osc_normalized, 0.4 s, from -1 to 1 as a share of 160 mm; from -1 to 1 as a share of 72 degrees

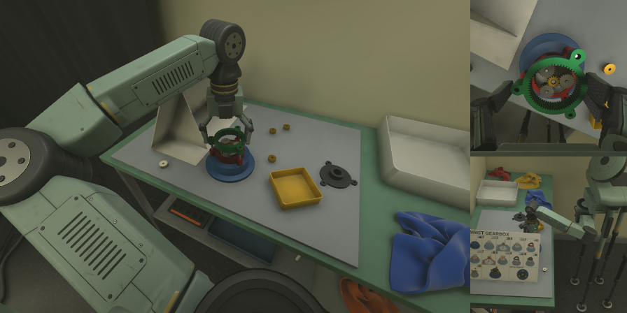R 619 176 116, 0 0 -100, 37 -93 0, 105. Base. Head 18 45. Camera 233 25 458, 67 22 -71, 31 -95 0

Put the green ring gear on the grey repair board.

[0.061, -0.090, 0.186, 0.000, 0.000, 0.000, -0.59, 0.000, 0.000, 0.000, 0.000, 0.000]
